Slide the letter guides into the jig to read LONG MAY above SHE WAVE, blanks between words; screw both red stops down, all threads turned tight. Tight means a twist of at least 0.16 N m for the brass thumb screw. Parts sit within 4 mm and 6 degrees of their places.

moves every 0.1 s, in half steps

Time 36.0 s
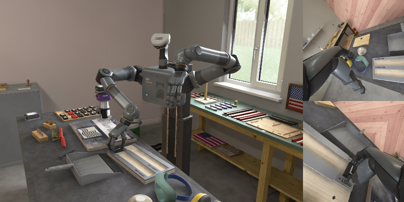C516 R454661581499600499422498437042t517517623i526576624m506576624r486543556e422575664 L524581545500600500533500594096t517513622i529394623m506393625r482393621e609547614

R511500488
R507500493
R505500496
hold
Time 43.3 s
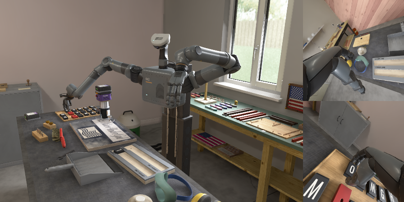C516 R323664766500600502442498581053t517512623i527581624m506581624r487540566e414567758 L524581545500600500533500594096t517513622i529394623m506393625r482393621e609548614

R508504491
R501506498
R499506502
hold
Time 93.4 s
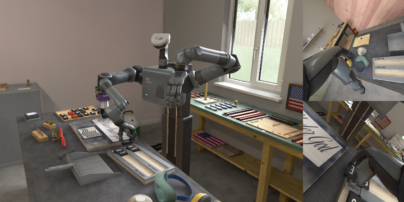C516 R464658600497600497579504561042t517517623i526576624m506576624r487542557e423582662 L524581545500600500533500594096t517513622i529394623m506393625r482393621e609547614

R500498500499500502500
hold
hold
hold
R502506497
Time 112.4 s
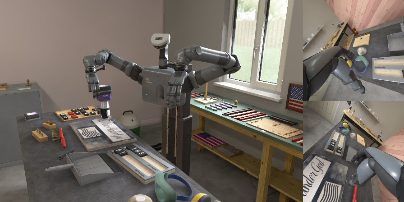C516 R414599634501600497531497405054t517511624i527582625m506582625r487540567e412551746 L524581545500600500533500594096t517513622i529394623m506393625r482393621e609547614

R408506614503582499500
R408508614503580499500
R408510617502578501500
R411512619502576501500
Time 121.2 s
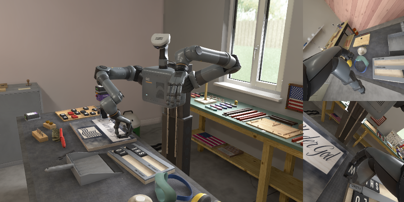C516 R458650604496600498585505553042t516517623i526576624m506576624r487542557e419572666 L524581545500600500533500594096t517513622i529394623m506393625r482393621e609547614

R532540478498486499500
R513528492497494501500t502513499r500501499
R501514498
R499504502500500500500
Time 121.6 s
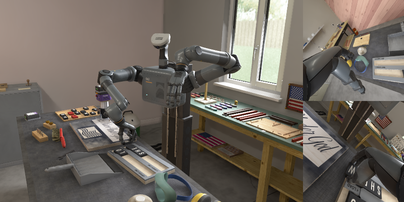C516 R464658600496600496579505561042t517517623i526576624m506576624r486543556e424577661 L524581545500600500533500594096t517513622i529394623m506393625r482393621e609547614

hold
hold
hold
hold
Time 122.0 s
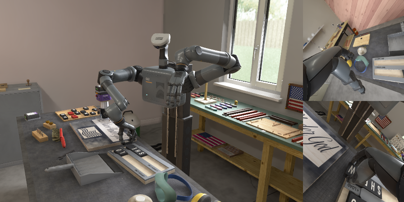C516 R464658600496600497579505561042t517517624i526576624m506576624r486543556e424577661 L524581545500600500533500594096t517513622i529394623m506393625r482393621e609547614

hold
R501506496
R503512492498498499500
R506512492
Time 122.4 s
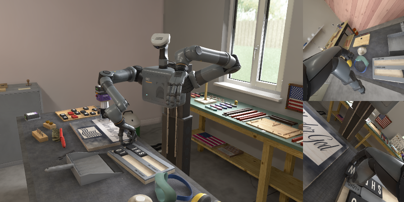C516 R464660599497600496579505562042t517517624i526576624m506576624r486543556e425578661 L524581545500600500533500594096t517513622i529394623m506393625r482393621e609547614

R506508494
R507502500
R509500501
R507500497506500494500
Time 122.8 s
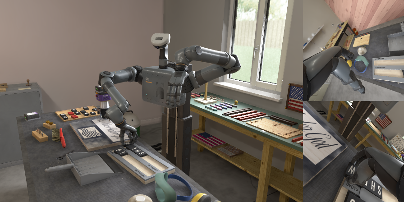C516 R466661599497600496579505562042t517517624i526576624m506576624r486543556e426579660 L524581545500600500533500594096t517513622i529394623m506393625r482393621e609547614

R504504493511500488500
R507504486507500490500
R512502482
R513500480500500500500
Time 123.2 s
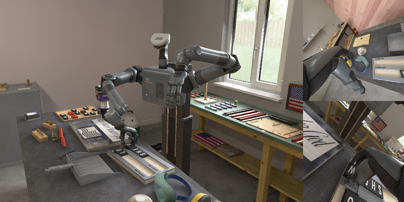C516 R467661596502600501579498562042t517517624i526576624m506576624r486543556e430583657 L524582545500600500533500594096t517513622i529394623m506393625r482393621e609547614

R515500481e527502482
R515500481e525502483
R514500483e524500485
R509500487e514504493
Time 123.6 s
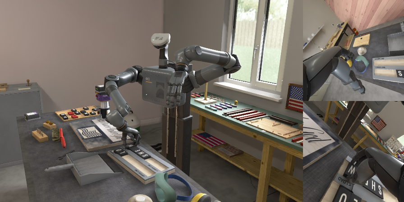C516 R470661592502600501579498562042t517517624i526576624m506576624r486543556e435584653 L524581545500600500533500594096t517513622i529394623m506393625r482393621e609547614

Rt500514497e508502496
hold
hold
R500502500
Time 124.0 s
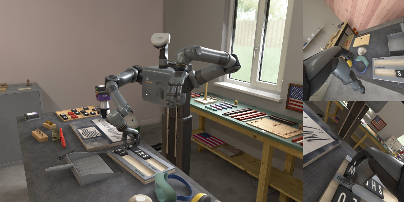C516 R471661591502600501579498562042t516517623i526576624m506576624r486543556e436584653 L524581545500600500533500594096t517513622i529394623m506393625r482393621e609547614

hold
Rt501510499i500495499m500496499
Rt500503500i500498500m500498500
Rt500499500i500501500m500501500
Rt500499500i500501500m500501500
Rt500499500i500502500m500502500
Rt500498500i500502500m500502500
Rt500496500i500504500m500504500
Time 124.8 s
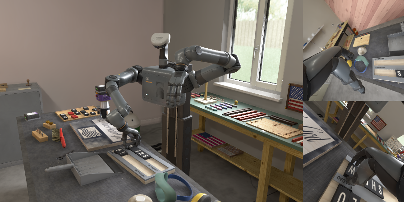C516 R471661591502600501579498562047t516515623i526578625m506578625r486543556e436584653 L524581545500600500533500594096t517513622i529394623m506393625r482393621e609547614

Rt500495500
Rt500497500r500499502
Rt500499500r500499505
R500498500r500499505
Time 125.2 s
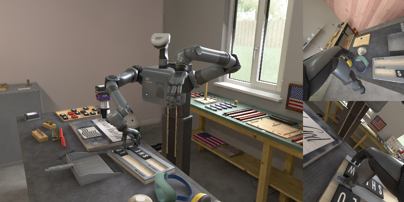C516 R471661591502600501579498562054t516511623i527581625m506582625r487542558e436584653 L524581545500600500533500594096t517513622i529394623m506393625r482393621e609547614

R500490500t501501500r500499505
R499478502r500499505
R497448505500502500500r500499504
R491420511500506500500i500501500r500499503e469450518
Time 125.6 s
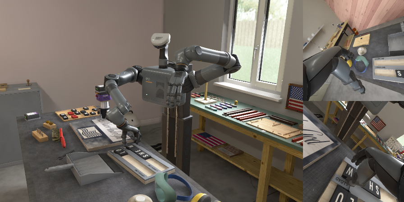C516 R470656591502600501579498561054t517511623i527581625m506582625r487541565e434581654 L524582545500600500533500594096t517513622i529394623m506393625r482393621e609547614

R473414530500516500500
R451424552500530500500
R431438574501544498500e404442602
R418450587501556498500e406442627
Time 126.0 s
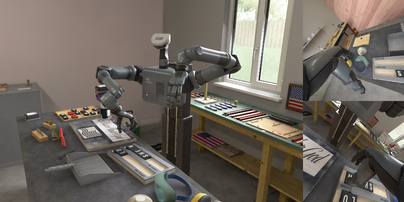C516 R461639601502600500590498544054t517511623i527582625m506582625r487540566e418568668 L525582545500600500533500594096t517513622i529394623m506393625r482393621e609548614

R412458596503562499500e418450645
R412460596501560498500e438456651
R411464594501558498500e459464653
R409470593501554498500e478470649
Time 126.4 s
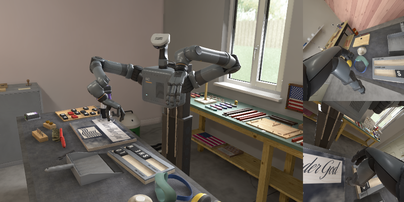C516 R445632619502600499600498506054t517511623i527582625m506582625r487540566e404558701 L524581545500600500533500594096t517513622i529394623m506393625r482393621e609547614

R406478594503550499500e495478645
R406484594502546501500e507488637
R405492596502542501500e518496628
R407496597500538500500e526502616
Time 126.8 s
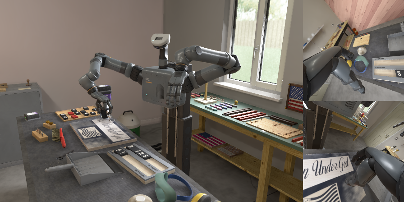C516 R422627641502600499594498466054t517511623i527582625m506582625r487540566e405555731 L524581545500600500533500594096t517513622i529394623m506393625r482393621e609548614

R409502598501534498500e532504603
R410508599503532499500
R412512600502528501500
R415514602502526501500
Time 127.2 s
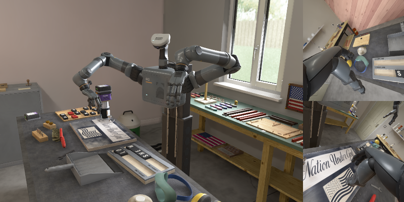C516 R405628660502600499584497447054t517511623i527582625m506582625r487540566e413557751 L524581545500600500533500594096t517513622i529394623m506393625r482393621e609548614

R420518605502524501500
R424520608502522501500
R429522611502520501500
R435522613500518500500
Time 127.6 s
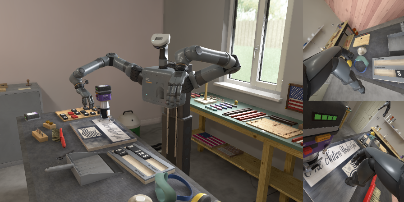C516 R386633685501600498573498431054t517511623i527582625m506582625r487540566e421559763 L524581545500600500533500594096t517513622i529394623m506393625r482393621e609548614

R441524617500516500500
R447524619502514501500
R457524623503514499500
R469524626503512499500
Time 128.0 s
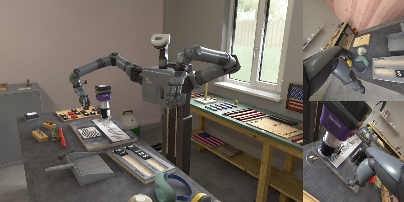C516 R376637708501600498565498424054t517511623i527582625m506582625r487540566e426559768 L524581545500600500533500594096t517513622i529394623m506393625r482393621e609548614

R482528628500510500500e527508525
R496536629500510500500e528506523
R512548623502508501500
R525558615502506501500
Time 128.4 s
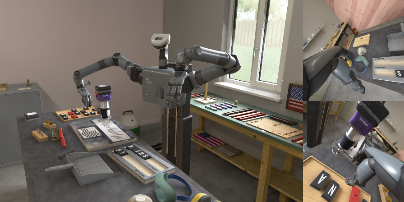C516 R374646739502600498558498419054t517511623i527582625m506582625r487540566e432560773 L524581546500600500533500594096t517513622i529394623m506393625r482393621e609548614

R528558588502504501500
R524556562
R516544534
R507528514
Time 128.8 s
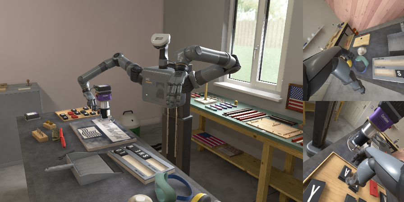C516 R379657753501600498557498418054t517511623i527582625m506582625r487540566e432560773 L524581546500600500533500594096t517513622i529394623m506393625r482393621e609548614

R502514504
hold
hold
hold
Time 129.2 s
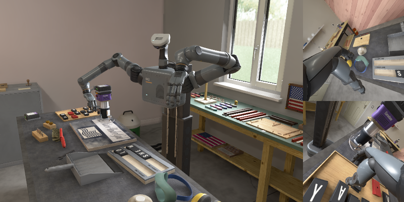C516 R379659754501600499557498418054t517511623i527582625m506582625r487540566e431560773 L524581545500600500533500594096t517513622i529394623m506393625r482393621e609548614

hold
R498472503500502500500
R493448510
R481450528
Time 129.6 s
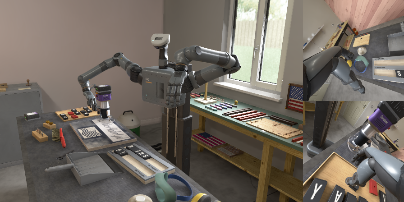C516 R378654755501600499556498417054t517511623i527582625m506582625r487540566e434559774 L524581545500600500533500594096t517513622i529394623m506393625r482393621e609548614

R470466542498502499500
R465484546
R467496543
R477502528
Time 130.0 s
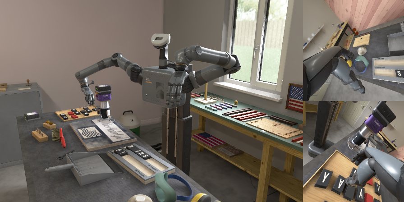C516 R372649763501600498555497417054t517511623i527582625m506582625r487540566e429560771 L524581545500600500533500594096t517513622i529394623m506393625r482393621e609548614

R491500513502502501500
R499498504
hold
hold
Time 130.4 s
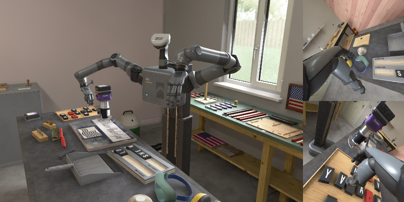C516 R370649766501600498555498416054t517511623i527582625m506582625r487540566e428561770 L525581545500600500533500594096t517513622i529394623m506393625r482393621e609548614

hold
hold
hold
R500504500 L503504499
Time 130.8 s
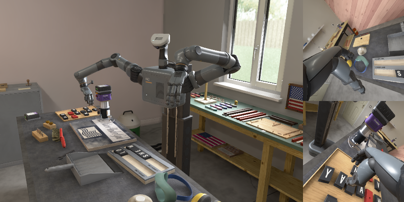C516 R370649766501600498555498416054t517511623i527582625m506582625r487540566e428561770 L524581545500600500533500594096t517513622i529394623m506393625r482393621e609548614

R500518500e500520500 L503518499e500516500
R500534500e500536500 L500534500e500532500
R500542500e500544500 L497544501e500542500
R500540500e500542500 L498540499e500542500
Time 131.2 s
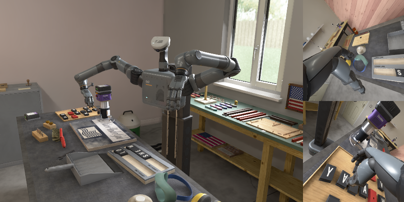C516 R370654766501600498555498416054t517511623i527582625m506582625r487540566e427567770 L525587545500600500533500594096t517513622i529394623m506393625r482393621e609553614

R500528500e502534501 L500528500e498534499
Re502514501
hold
hold
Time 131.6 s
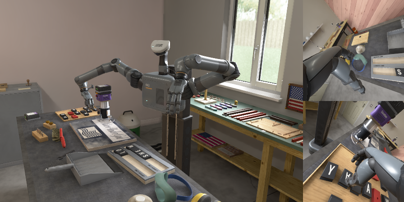C516 R370659766501600498555498416054t517511623i527582625m506582625r487540566e428571770 L524591545500600500533500594096t517513622i529394623m506393625r482393621e609557614

hold
hold
R500482500
R498462503
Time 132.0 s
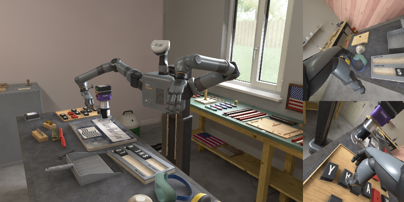C516 R370658766501600499555498416054t517511623i527582625m506582625r487540566e428570771 L524591545500600500533500594096t517513622i529394623m506393625r482393621e609557614

R494462508
R491474513
R488488514501498498500
R487498513
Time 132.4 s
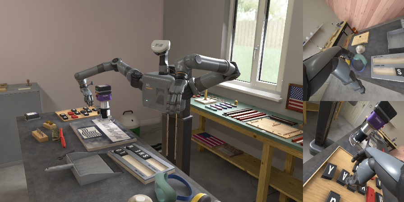C516 R368652768501600499555498417054t517511623i527582625m506582625r487540566e429570771 L525591545500600500533500594096t517513622i529394623m506393625r482393621e609557614

R492502509
hold
hold
hold
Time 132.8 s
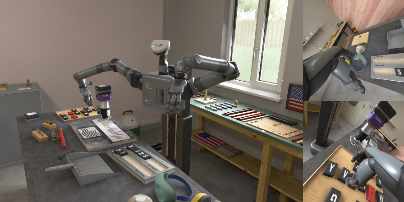C516 R367652769502600499555498417054t517511623i527582625m506582625r487540566e427570770 L524591545500600500533500594096t517513622i529394623m506393625r482393621e609557614

R499500502
hold
hold
hold
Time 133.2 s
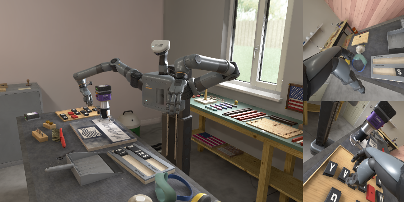C516 R367652769502600499555498417054t517511623i527582625m506582625r487540566e427571770 L524591545500600500533500594096t517513622i529394623m506393625r482393621e609557614

R501510498e500514500 L502510501e501512498
R501526498e500528500 L500526500e501526498
R500536500e500538500 L500536500e501538498
R500534500e500536500 L498534499e500536500
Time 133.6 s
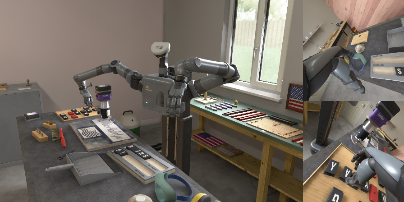C516 R367657769502600499555498417054t517511623i527582625m506582625r487540566e427575770 L524596545500600500533500594096t517513622i529394623m506393625r482393621e609562614

R500520500e500524500 L500520500e500522500
Re499508502
hold
hold
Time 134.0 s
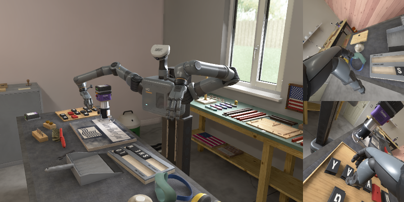C516 R367659769502600499555498417054t517511623i527582625m506582625r487540566e427578770 L524599546500600500533500594096t517513622i529394623m506393625r482393621e609565614

hold
hold
R500508500
R500514500498500499500
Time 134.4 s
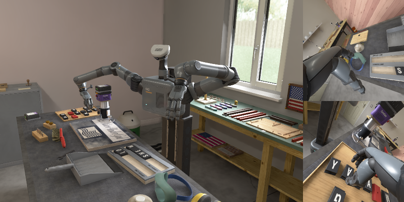C516 R367660769502600499555498417054t517511623i527582625m506582625r487540566e427578770 L524599545500600500533500594096t517513622i529394623m506393625r482393621e609565614

R500518500
R499518502
R500518500
R502516501
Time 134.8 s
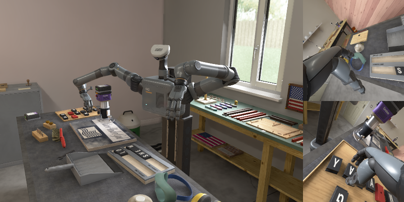C516 R367664769502600498555497417054t517511623i527582625m506582625r487540566e424579768 L524599545500600500533500594096t517513622i529394623m506393625r482393621e609565614

hold
R500502500
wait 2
Rt500503500i500497500m500497500
Rt500505500i499492500m500495500
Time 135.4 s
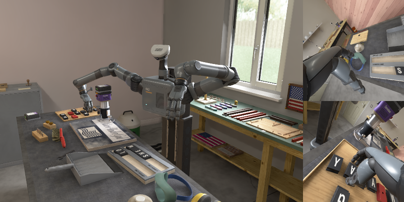C516 R367665769502600498555497417054t517511623i527582625m506582625r487540566e424579767 L524599545500600500533500594096t517513622i529394623m506393625r482393621e609565614

Rt500505500i500495500m500495500
Rt500504500i500495500m500495500
Rt500499500i500500501m500495500
Rt500504500i500498500m500498500
Rt500510499i500496499m500497499r500500497
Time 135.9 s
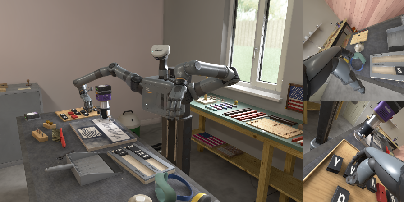C516 R367665769502600498555497417045t517514624i526576625m506575625r487540566e424579767 L524599545500600500533500594096t517513622i529394623m506393625r482393621e609565614

Rt501515498i500494498m500496498
R500498500m500495498r500500497
R500490500t501514498i499493499m500493498r500500497
R500474500r500500497
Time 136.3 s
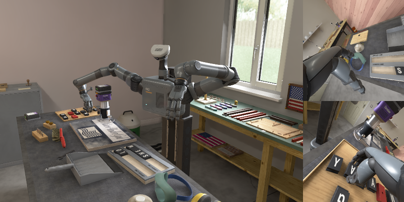C516 R367664769502600498555497417043t517517623i526576624m506576625r487540562e424579767 L524599545500600500533500594096t517513622i529394623m506393625r482393621e609565614

R501446496500498500500r500500497
R496422488499494502500r500500497
R487424462500484500500
R479440431500472500500
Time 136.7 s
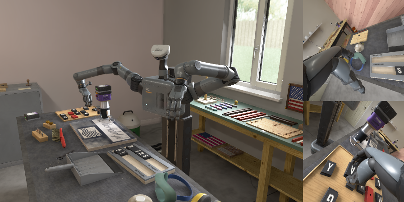C516 R366652768501600498558498419042t517517623i526575624m506576624r487540559e429577771 L524599546500600500533500594096t517513622i529394623m506393625r482393621e609565614

R473468400502462501500r500501498
R473490379502458501500 L497502498
R482500368501460498500
R496500365500466500500r500502499
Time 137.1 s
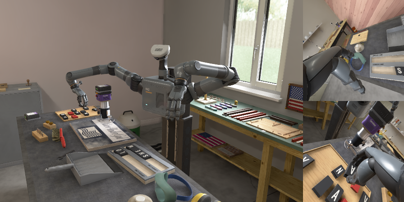C516 R361646742502600500581498441042t517517623i526575624m506576624r487541557e421577764 L524599545500600500533500594096t517513622i529394623m506393625r482393621e609565614

R511494368501472503500
R521486370501478503500
R534478376499484502500
R545472378500488500500
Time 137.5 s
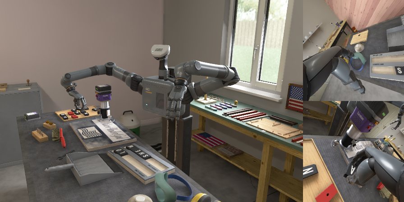C516 R365644714500600501590500456042t517517623i526575624m506576624r486543556e417577759 L524599545500600500533500594096t517513622i529394623m506393625r482393621e609565614

R556466386500490500500
R566460393499492502500e498486489
R575454401
R582450406498498499500
